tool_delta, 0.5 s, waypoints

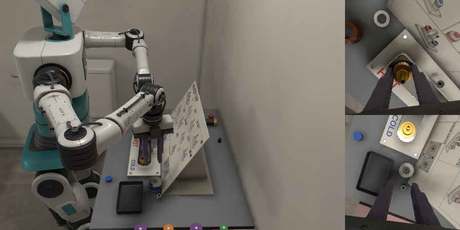R -48 691 802, 0 100 0, 96 0 29, 36. L -96 780 1069, 0 100 0, 85 0 -53, 38. Base. Camera 840, 2 53 85, 100 -3 0

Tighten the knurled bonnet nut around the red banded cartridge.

R500500500 L501501500501500630490 B500500500
